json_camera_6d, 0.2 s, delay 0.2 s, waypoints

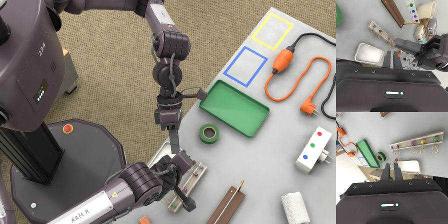R 44 146 1124, 33 -6 94, -66 70 27, 12. L 20 100 1134, 11 95 30, -13 31 -94, 7. Camera 1176, -1 -46 -89
{"right": {"position": [0.044, 0.146, 1.124], "rotation": [0.681, 0.707, -0.189, -0.656, 0.704, 0.272], "gripper": 0.012}, "left": {"position": [0.020, 0.100, 1.134], "rotation": [0.986, -0.064, -0.152, -0.125, 0.310, -0.942], "gripper": 0.007}}

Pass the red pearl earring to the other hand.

{"right": {"position": [0.044, 0.145, 1.122], "rotation": [0.673, 0.721, -0.165, -0.661, 0.687, 0.303], "gripper": 0.010}, "left": {"position": [0.020, 0.115, 1.129], "rotation": [0.985, -0.061, -0.163, -0.136, 0.310, -0.941], "gripper": 0.009}}
